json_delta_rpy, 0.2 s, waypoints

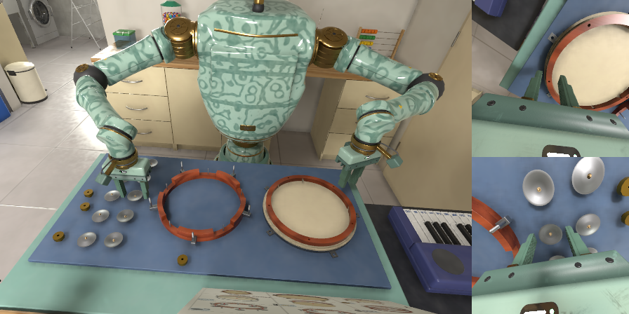R 479 -325 36, 0 0 -100, 0 -100 0, 56. L 430 296 97, 0 1 -100, 42 -91 0, 32. Base. Camera 991 -29 603, -78 -1 -62, -5 100 5

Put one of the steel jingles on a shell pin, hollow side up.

{"right": {"position": {"x": 0.1, "y": -0.1, "z": 0.0}, "rotation": {"roll": -0.1, "pitch": -0.4, "yaw": -0.1}, "grip": 0.15}, "left": {"position": {"x": 0.5, "y": -0.5, "z": 0.6}, "rotation": {"roll": 0.0, "pitch": -0.1, "yaw": -0.7}}, "base": {"forward": 0.3, "left": 0.0, "turn_left": 0.0}}
